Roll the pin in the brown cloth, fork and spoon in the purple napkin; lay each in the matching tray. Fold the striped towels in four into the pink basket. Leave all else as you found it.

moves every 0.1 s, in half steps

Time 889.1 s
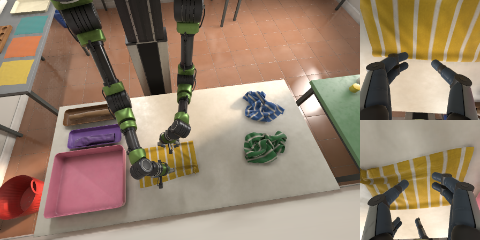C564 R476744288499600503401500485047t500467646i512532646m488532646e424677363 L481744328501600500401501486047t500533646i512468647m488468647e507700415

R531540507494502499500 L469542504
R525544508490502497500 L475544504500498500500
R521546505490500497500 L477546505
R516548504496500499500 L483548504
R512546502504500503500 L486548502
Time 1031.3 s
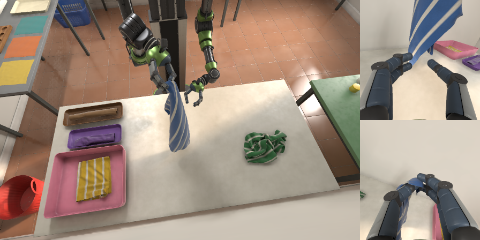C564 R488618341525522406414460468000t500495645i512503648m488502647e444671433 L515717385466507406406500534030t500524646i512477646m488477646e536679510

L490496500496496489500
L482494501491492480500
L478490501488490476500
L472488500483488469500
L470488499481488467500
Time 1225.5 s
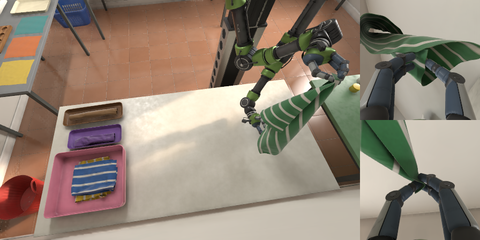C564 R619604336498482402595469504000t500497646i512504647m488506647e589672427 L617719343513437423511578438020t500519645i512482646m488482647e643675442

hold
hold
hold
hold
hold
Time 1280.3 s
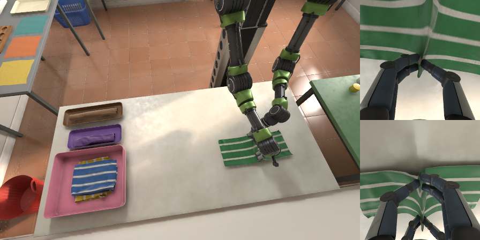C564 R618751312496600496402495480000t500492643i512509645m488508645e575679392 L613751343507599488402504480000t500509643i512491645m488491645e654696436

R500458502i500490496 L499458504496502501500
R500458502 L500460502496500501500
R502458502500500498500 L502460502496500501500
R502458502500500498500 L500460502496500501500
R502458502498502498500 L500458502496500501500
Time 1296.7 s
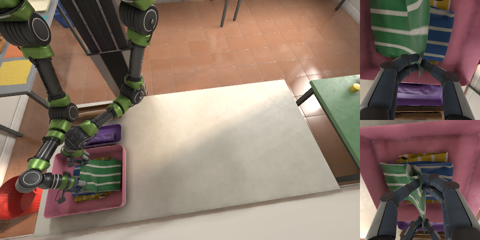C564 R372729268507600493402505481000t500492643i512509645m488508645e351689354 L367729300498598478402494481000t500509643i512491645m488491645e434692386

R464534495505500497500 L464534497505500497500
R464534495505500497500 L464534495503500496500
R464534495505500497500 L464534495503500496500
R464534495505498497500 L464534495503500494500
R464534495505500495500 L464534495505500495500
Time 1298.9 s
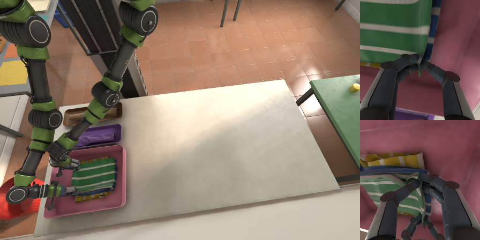C564 R350751264520598503404520481000t500492643i512509645m488508645e338680343 L345751296511599488402509480000t500508643i512491645m488491645e411669369

R504498501 L505494505
hold
hold
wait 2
Rt500509496i500492497m500493497 L499498504t500490495i500510496m500508497
R500496502t500508497i500493497 L499500504t500491496i500509497
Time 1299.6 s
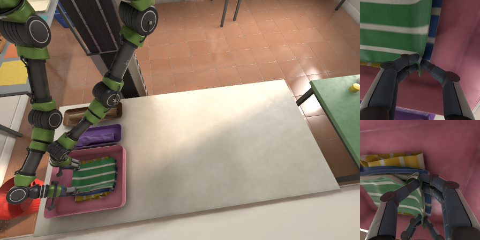C564 R351751264519598503404520481000t500492643i512509645m488508645e339680342 L345751296511599488402509480000t500508643i512491645m488491645e411670369

Rt500505498i500495498m500496498 L497500504500500502500t500494498i500506498m500505499
R498496502500502500500t500497501i500502500m500502500 L498500502t500502500i500499500m500498500
R496498501t500492502i500506501m500506501 L496498501t500507502i500494501m500494501
R496498501t500490502i500507501m500508501 L496498501500502502500t500508502i500493501m500493501
R495498503t500490502i500508501m500508501 L496496501t500509502i500491501m500492501
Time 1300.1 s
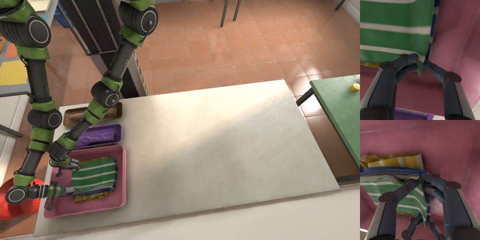C564 R350751264520598503404520482009t500486644i512513646m488513646e338680342 L344752296510599488402508480010t500514645i512487646m488487646e410669368

R495498503t500494501 L496496501i500495501m500495501
R493498503t500495500i500505500m500505500 L496498501t500505500i500495500m500495500
R494498501t500496500i500505500m500505500 L493498503
R492498500t500496500i500505500m500505500 L493498503t500504500i500495500m500495500
R492498500t500496500i500505500m500505500 L493498503500500502500
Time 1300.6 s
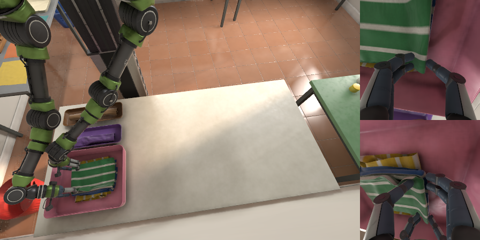C564 R348751264520598503404520482024t500479645i512520646m488520646e337679341 L342752296510599488402508481023t500521646i512481647m488480646e409666367

R491498502t500496500i500504500m500504500 L494496501t500505500i500495500m500495500
R491498502i500503500 L494498501
hold
hold
hold
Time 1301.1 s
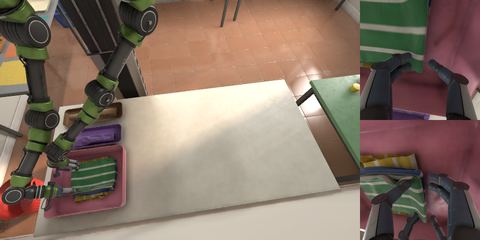C564 R346751264520598503404520482033t500474645i512525647m488525646e336678341 L340752296509599488402507480034t500526646i512475647m488475646e407663366

L503496505
hold
hold
R500494502496500499500 L503492505500498500500
R500488502494498501500m500501500 L503486505502498502500
R500482502498498500500 L503478505494498511500
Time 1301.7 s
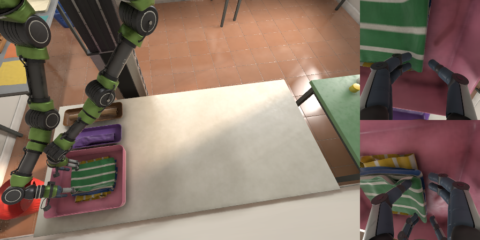C564 R346751263520598502404520482034t500474645i512525647m488525646e337679342 L340751296509599488402507480034t500526646i512475647m488475646e407664366

R500476500505500497500 L505472505486498520500
R498470498511500496500t500499500i500501500 L509468508483500523500i500499500m500499500
R498466498513500494500 L511462508488500520500
R498464500 L509458508493502515500
R500462502498500498500 L507456507498502510500
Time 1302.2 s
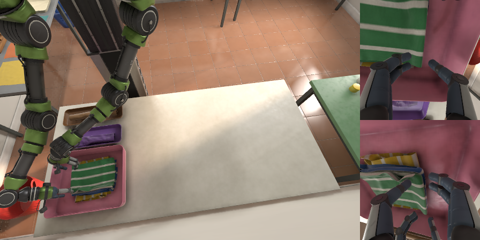C564 R346745263522597508404523482035t500473645i512526647m488526646e335675338 L341744296496598481402492480035t500526646i512474647m488474646e417679375

R499460504486500501500m500501500 L508458510499504506500t500501500
R501460506479502502500 L516456511497504504500
R502460509481502505500 L528458515495504503500
R505458507483502505500 L541456518493504503500
R505458507485500503500t500499500i500501500 L555456522491504502500t500501500i500499500m500499500
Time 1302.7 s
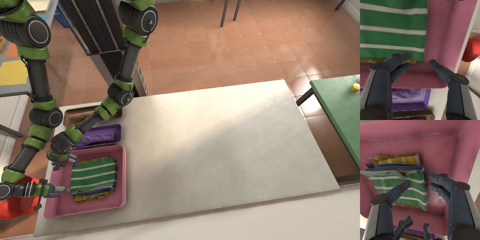C564 R345737263520598496404519481036t500473645i512526647m488526646e337683346 L345736298492597478402488483036t500527646i512474647m488474646e423684380

R505460507485500503500 L567456525489502502500
R505460507487502504500 L574458526490502500500
R504462509487502504500 L580462529492500499500
R504462509489502502500m500501500 L582464528494500499500
R504466509489502502500 L580468529494498497500
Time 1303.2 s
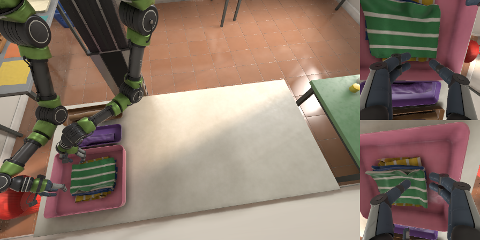C564 R346729264518597487403515480037t500472645i512527647m488526646e338687352 L360727303491596472402486485037t500528646i512473647m488473646e434693390

R504468509489502502500 L576470527
R504472509489502504500 L573474524496498497500
R504474509489500504500t500499500i500501500 L571476523498498498500t500501500i500499500m500499500
R504474509489500502500 L571478523499498496500
R504476511489500502500m500501500 L571478525499500496500
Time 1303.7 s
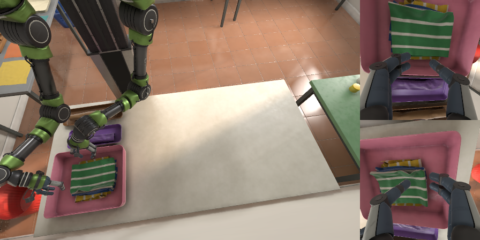C564 R347723265516596479403512480038t500472645i512527647m488527646e339690356 L376722308493595470402487484039t500528646i512473647m488473646e442697397

R504474511491502502500i500501500 L571478523497500495500
R504474511491502502500 L571478523
R504476511491502502500 L571480523497500495500
R504476513491500502500t500499500 L571480523t500501500i500499500m500499500
R504476513491500504500 L573482524497502495500
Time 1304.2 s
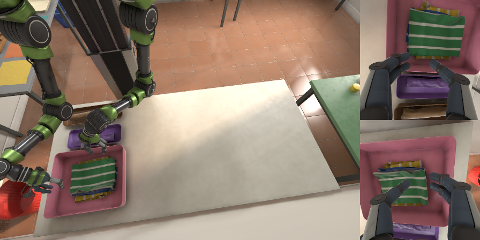C564 R347719267514595472402509480039t500471645i512528647m488528646e340692360 L390717312495594468402490484039t500529646i512472647m488472647e448700404

R504478513491502504500i500501500m500501500 L572482526497502495500
R503480515491502502500 L575482524497502495500
R503480515491502502500 L575484524497500495500
R503480515493500503500 L575484524497502495500
R505482515493500503500t500499500i500501500 L575486524497502495500t500501500i500499500m500499500
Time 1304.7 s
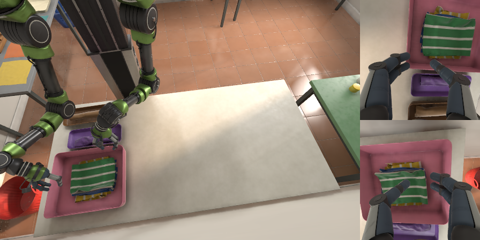C564 R348714269511594466402505481041t500471645i512529647m488529646e341694364 L406714317497594465401492486041t500530646i512472647m488472647e454702411

R505482515493500503500 L577488525497500495500
R505484517493502505500m500501500 L577490525497500495500
R505486517493502505500t500499500 L577492525i500499500m500499500
R505486517 L577492525499500496500
R503488517495500503500 L575494524499500496500
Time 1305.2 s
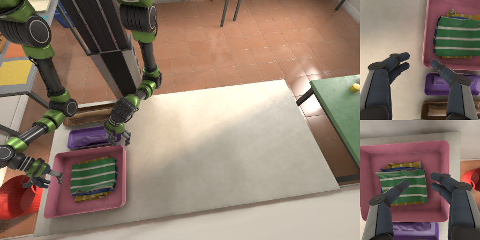C564 R348711272509592462402501481043t500469645i512529647m488529646e342695367 L422712322500593464401494486043t500530646i512471647m488471647e457702418

R503490515495500503500 L567494521t500501500
R502494513 L554498516498498498500
R502494511498500502500 L539498511
L521500508
hold
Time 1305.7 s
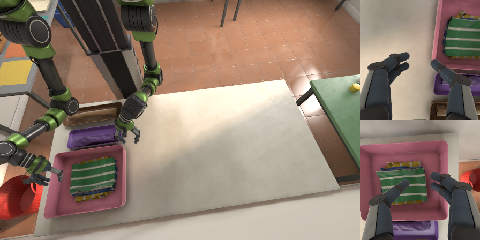C564 R349710274507591460402500481043t500469645i512529647m488529646e343696370 L432711325501593463401495486044t500531646i512471647m488470647e459703423

hold
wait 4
L500500500
hold
hold
hold
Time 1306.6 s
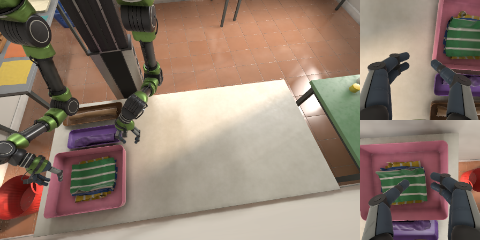C564 R349710274507591460402499481043t500469645i512529647m488529646e343696370 L433712324501593463401496486044t500531646i512471647m488470647e459703423

Rt500498500i500502500m500502500 L504498503t500501500i500498500m500498500
Rt500496500i500505500m500504500 L505496505t500504500i500496500m500496500
R501496504498500500500t500495500i500505500m500505500 L509496506498500500500t500505500i500495500m500495500
R501494506 L511496506t500503500
R500492508496500499500t500494500i500506500m500506500 L513494507496500499500t500506500i500494500m500494500
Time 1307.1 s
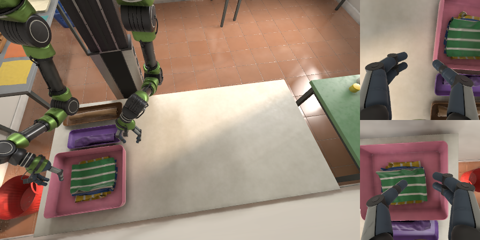C564 R349710275507591459402500481052t500465645i512534647m488534646e343696370 L434711325502592462401496486052t500535646i512466647m488466647e459703423

R500492508496500499500t500496500i500504500m500504500 L515494507t500503500i500496500m500496500
R500492508494500499500t500492500i500508500m500508500 L515494507496502499500t500508500i500492500m500492500
R500492508t500497500i500504500m500504500 L515494507t500503500i500496500m500496500
R500494508496500499500t500492500i500508500m500509500 L515494509498502500500t500509500i500491500m500491500
R500494508496500499500t500497500i500504500m500504500 L515494509498502500500t500504500i500496500m500496500
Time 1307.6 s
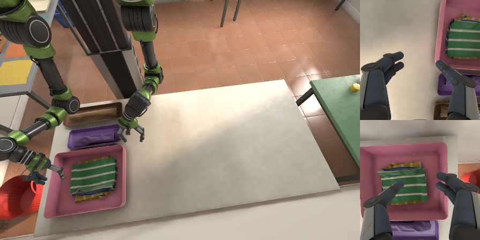C564 R349708276508590457402500481069t500456645i512542647m488543647e343697372 L437710326501592460401496487069t500544646i512457647m488457647e459702425

R500492508494500499500t500491500i500509500m500509500 L515494507496502499500t500509500i500491500m500491500
R500492508t500497500i500504500m500503500 L515494507t500504500i500496500m500496500
R502492509496500501500t500491500i500509500m500509500 L515494507496500497500t500509500i500491500m500491500
R503492507496500501500t500496500i500504500m500504500 L515494507t500504500i500496500m500496500
R503492507494500499500t500490500i500509500m500510500 L515494507496500499500t500509500i500491500m500491500
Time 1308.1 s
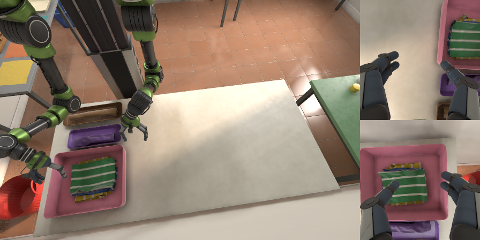C564 R349707277508588453402499481086t500448646i512551647m488551647e344698374 L440709327502591458401497488087t500553646i512449647m488449647e459702427

R501492506t500496500i500504500m500504500 L515494507t500504500i500495500m500495500
R500494508496500499500t500491500i500509500m500509500 L515494509496502499500t500509500i500491500m500491500
R500492508496500499500t500496500i500504500m500504500 L515494509t500505500i500495500m500495500
R500492508494500499500t500491500i500510500m500509500 L515494507t500509500i500491500m500491500
R501492506t500496500i500505500m500504500 L515494507496500499500t500505499i500495499m500495499
